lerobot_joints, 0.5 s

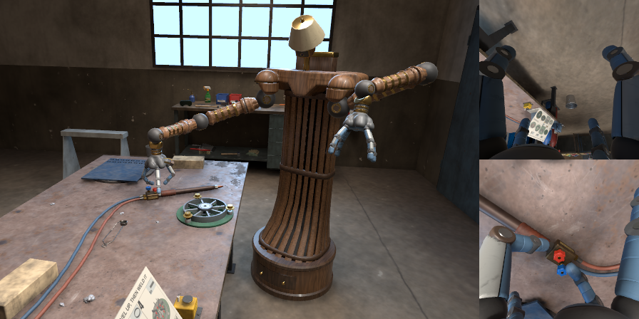R joints 53 69 -79 67 67 -92 52, 782 -503 847, 0 1 -100, 76 -65 -1, 49, tips 0 -36 167, 146 0 158, 0 32 163, -143 0 161. L joints 96 117 -84 127 102 -64 -3, 550 480 1163, 32 4 -95, -75 61 -23, 195, tips 0 110 179, 110 0 179, 0 -110 179, -110 0 179. Torso joints 311. Base. Camera 1954 859 1571, -78 -54 -31, -58 82 3
{"right_j1.pos": 52.8, "right_j2.pos": 69.2, "right_j3.pos": -78.8, "right_j4.pos": 66.9, "right_j5.pos": 66.9, "right_j6.pos": -91.6, "right_j7.pos": 52.5, "right_grip.pos": 25, "right_thumb_x.pos": 0.0, "right_thumb_y.pos": -36.5, "right_thumb_z.pos": 167.3, "right_index_x.pos": 145.9, "right_index_y.pos": -0.1, "right_index_z.pos": 157.7, "right_middle_x.pos": 0.0, "right_middle_y.pos": 31.7, "right_middle_z.pos": 163.2, "right_ring_x.pos": -142.8, "right_ring_y.pos": 0.0, "right_ring_z.pos": 160.5, "left_j1.pos": 95.6, "left_j2.pos": 116.7, "left_j3.pos": -83.8, "left_j4.pos": 126.8, "left_j5.pos": 102.3, "left_j6.pos": -64.2, "left_j7.pos": -3.3, "left_grip.pos": 100, "left_thumb_x.pos": 0.0, "left_thumb_y.pos": 109.7, "left_thumb_z.pos": 178.8, "left_index_x.pos": 109.8, "left_index_y.pos": 0.0, "left_index_z.pos": 178.8, "left_middle_x.pos": 0.0, "left_middle_y.pos": -109.8, "left_middle_z.pos": 178.8, "left_ring_x.pos": -109.8, "left_ring_y.pos": 0.0, "left_ring_z.pos": 178.8, "t1.pos": 311.3, "forward.pos": 0.0, "left.pos": 0.0, "turn_left.pos": 0.0}

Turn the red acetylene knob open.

{"right_j1.pos": 53.0, "right_j2.pos": 69.7, "right_j3.pos": -78.3, "right_j4.pos": 63.5, "right_j5.pos": 66.5, "right_j6.pos": -90.7, "right_j7.pos": 47.4, "right_grip.pos": 21, "right_thumb_x.pos": 0.0, "right_thumb_y.pos": -31.3, "right_thumb_z.pos": 162.5, "right_index_x.pos": 146.1, "right_index_y.pos": -0.1, "right_index_z.pos": 157.2, "right_middle_x.pos": 0.0, "right_middle_y.pos": 29.4, "right_middle_z.pos": 162.8, "right_ring_x.pos": -145.8, "right_ring_y.pos": 0.0, "right_ring_z.pos": 157.5, "left_j1.pos": 95.6, "left_j2.pos": 116.7, "left_j3.pos": -83.8, "left_j4.pos": 126.8, "left_j5.pos": 102.4, "left_j6.pos": -64.2, "left_j7.pos": -3.3, "left_grip.pos": 100, "left_thumb_x.pos": 0.0, "left_thumb_y.pos": 109.7, "left_thumb_z.pos": 178.8, "left_index_x.pos": 109.8, "left_index_y.pos": 0.0, "left_index_z.pos": 178.8, "left_middle_x.pos": 0.0, "left_middle_y.pos": -109.8, "left_middle_z.pos": 178.8, "left_ring_x.pos": -109.8, "left_ring_y.pos": 0.0, "left_ring_z.pos": 178.8, "t1.pos": 311.3, "forward.pos": 0.1, "left.pos": 0.1, "turn_left.pos": 0.0}
